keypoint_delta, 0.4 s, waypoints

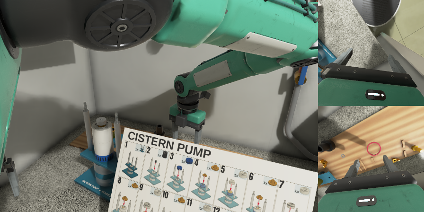R 93 525 759, 0 100 0, 80 0 -59, 73. L -386 460 441, 0 100 0, -93 0 -36, 110. Base. Camera 1402, 0 46 89, 100 0 0

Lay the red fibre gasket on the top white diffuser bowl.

R518552503496499496503500506 L500500500 B500500500
